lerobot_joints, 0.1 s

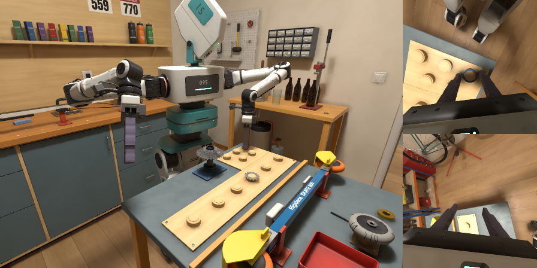R joints 90 83 -71 112 -108 91 -51, 475 -485 202, 43 -25 -87, -86 16 -48, 77. L joints 107 44 -118 134 -92 70 -51, 310 161 26, 0 0 -100, -65 76 0, 56. Torso joints 361. Base. Camera 1025 -619 481, -77 53 -36, 57 82 0
{"right_j1.pos": 89.6, "right_j2.pos": 83.1, "right_j3.pos": -70.7, "right_j4.pos": 111.9, "right_j5.pos": -108.3, "right_j6.pos": 91.1, "right_j7.pos": -51.4, "right_grip.pos": 60, "left_j1.pos": 106.7, "left_j2.pos": 43.5, "left_j3.pos": -117.6, "left_j4.pos": 134.0, "left_j5.pos": -92.2, "left_j6.pos": 70.3, "left_j7.pos": -51.1, "left_grip.pos": 44, "t1.pos": 360.7, "forward.pos": 0.0, "left.pos": 0.0, "turn_left.pos": 0.0}

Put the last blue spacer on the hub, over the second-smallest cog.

{"right_j1.pos": 89.5, "right_j2.pos": 83.1, "right_j3.pos": -70.6, "right_j4.pos": 112.0, "right_j5.pos": -108.3, "right_j6.pos": 91.1, "right_j7.pos": -51.4, "right_grip.pos": 60, "left_j1.pos": 106.7, "left_j2.pos": 43.5, "left_j3.pos": -117.6, "left_j4.pos": 134.0, "left_j5.pos": -92.2, "left_j6.pos": 70.3, "left_j7.pos": -51.1, "left_grip.pos": 13, "t1.pos": 360.7, "forward.pos": 0.0, "left.pos": 0.0, "turn_left.pos": 0.0}
